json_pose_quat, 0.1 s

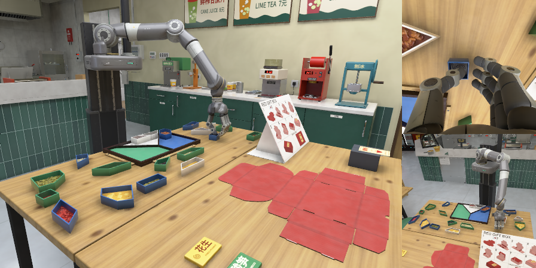R 526 465 49, 7 4 -100, 87 49 8, 16, tips 0 -21 176, 30 19 178, 0 19 178, -30 18 178. Base. Camera 1636 -419 448, -79 54 -28, 56 83 2
{"arm": {"position": [0.526, 0.465, 0.049], "rotation": [0.020, 0.505, 0.862, 0.035], "gripper": 0.016, "thumb": [0.000, -0.021, 0.176], "index": [0.030, 0.019, 0.178], "middle": [0.000, 0.019, 0.178], "ring": [-0.030, 0.018, 0.178]}, "base": [0.000, 0.000, 0.000]}

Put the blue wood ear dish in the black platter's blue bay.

{"arm": {"position": [0.526, 0.465, 0.040], "rotation": [0.019, 0.505, 0.862, 0.036], "thumb": [0.000, -0.020, 0.176], "ring": [-0.030, 0.019, 0.178]}}
